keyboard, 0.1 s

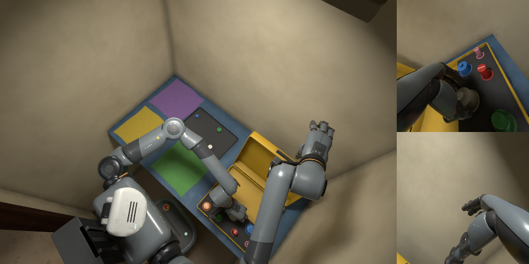R 352 696 294, 24 88 41, 46 -47 75, 96, tips 17 -13 122, 29 106 123, 6 107 125, -18 107 121. L 176 1205 114, 1 100 0, -90 0 43, 36, tips 16 -20 123, 26 -72 124, 6 -72 124, -14 -43 56. Camera 1261, 0 91 42, 100 0 0

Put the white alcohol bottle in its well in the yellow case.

L> f2 x15
